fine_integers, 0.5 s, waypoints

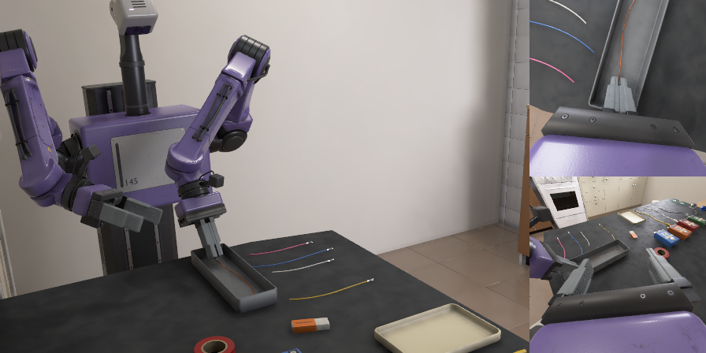R 553 -150 157, 62 71 -33, 78 -58 22, 94. L 498 4 31, 51 4 -86, 8 -100 0, 3. Camera 1538 -418 503, -85 45 -27, 48 87 -6
55348,-15049,15722,-19798,-11939,-15609,9400,49758,382,3116,-30028,-1207,-8298,281

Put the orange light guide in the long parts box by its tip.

55305,-15029,15747,-19794,-11936,-15613,9400,49812,410,2271,-30035,-1192,-8323,0
